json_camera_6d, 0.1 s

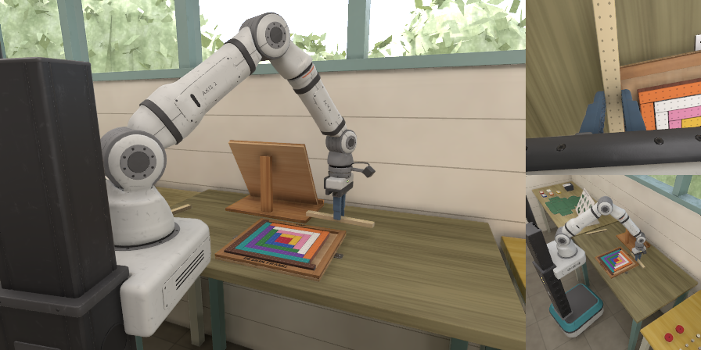R 231 119 1059, 2 97 24, -53 22 -82, 19. Base. Camera 440, -2 -97 -24
{"arm": {"position": [0.231, 0.119, 1.059], "rotation": [0.849, 0.107, -0.517, -0.528, 0.215, -0.822], "gripper": 0.019}, "base": [0.000, 0.000, 0.000]}

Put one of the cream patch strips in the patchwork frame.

{"arm": {"position": [0.184, 0.119, 1.063], "rotation": [0.871, 0.102, -0.480, -0.490, 0.212, -0.845], "gripper": 0.001}, "base": [0.000, 0.000, 0.000]}
